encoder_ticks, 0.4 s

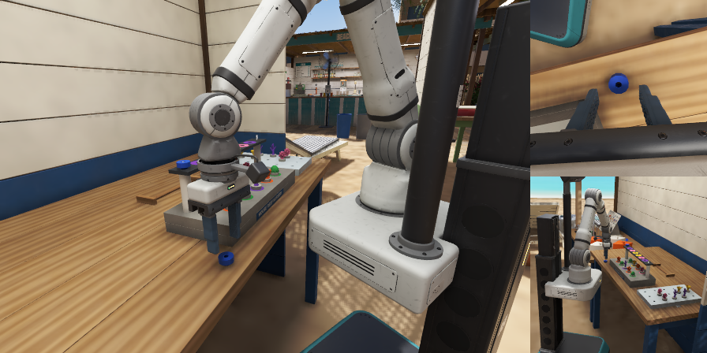R joints -81 22 119 0 38 60, 133 440 54, 0 0 -100, -36 93 0, 51. Torso joints 419. Base. Camera -263 633 314, 77 -56 -31, -59 -80 -2
1131,2302,3406,2047,2484,2728,51,419,0,0,2048

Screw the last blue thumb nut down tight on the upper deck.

1131,2350,3419,2046,2422,2729,51,419,0,0,2048
